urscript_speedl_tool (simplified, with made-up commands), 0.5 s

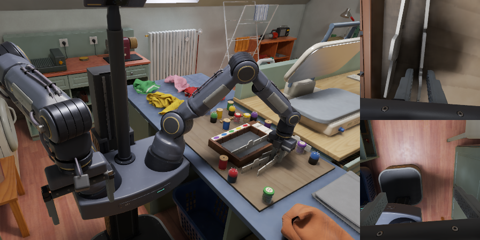R -195 461 402, 0 100 0, -84 0 -55, 110. L 471 709 923, 0 100 0, 66 0 -75, 22. Base. Camera 1598, 2 50 87, 100 -4 0

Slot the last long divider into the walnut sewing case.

right: speedl(in_tool([0.000, 0.000, 0.000, 0.00, 0.00, 0.00]), a=5)
right: rq_move(0)
left: speedl(in_tool([0.001, 0.002, 0.000, 0.01, 0.00, 0.00]), a=5)
left: rq_move(255)
set_base([0.000, 0.000, 0.000])
